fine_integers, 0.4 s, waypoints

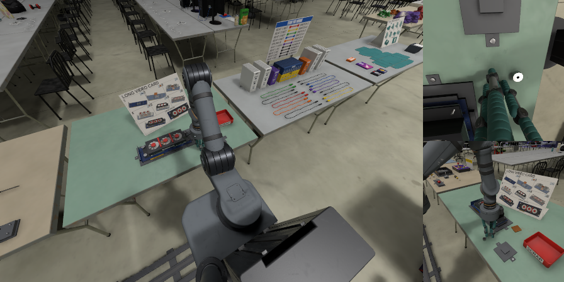R 510 -47 15, -1 1 -100, -77 -64 0, 28. Base. Camera 5 134 799, 53 -28 -81, -46 -89 0
51038,-4682,1459,-28453,13274,153,2776,0,0,0

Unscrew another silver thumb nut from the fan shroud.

51103,-4578,3417,-28343,13502,138,2868,0,-4,0
